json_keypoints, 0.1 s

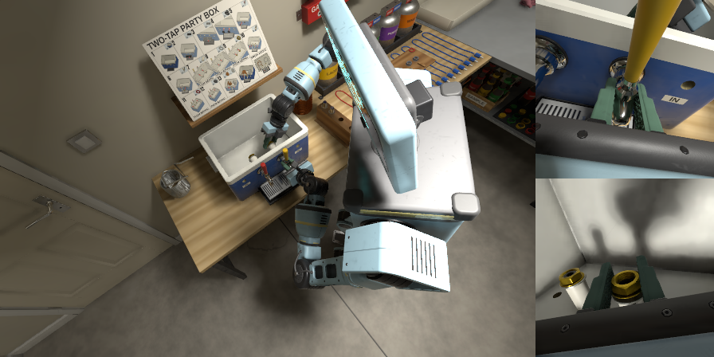R 465 -233 149, 35 35 -87, -60 -62 -50, 30. L 363 -144 163, 69 -63 -36, -68 -74 0, 23. Base. Camera 175 386 1079, 24 -42 -87, -96 -22 -16
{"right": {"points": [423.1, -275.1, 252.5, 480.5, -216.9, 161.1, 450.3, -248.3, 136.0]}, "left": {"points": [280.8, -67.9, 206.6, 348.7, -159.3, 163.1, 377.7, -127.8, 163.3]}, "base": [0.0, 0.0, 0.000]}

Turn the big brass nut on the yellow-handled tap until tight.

{"right": {"points": [425.7, -272.5, 253.9, 472.0, -225.9, 153.0, 459.8, -238.5, 143.5]}, "left": {"points": [281.4, -67.8, 206.3, 356.7, -151.2, 163.0, 370.3, -136.5, 163.0]}, "base": [0.0, -0.1, 0.000]}
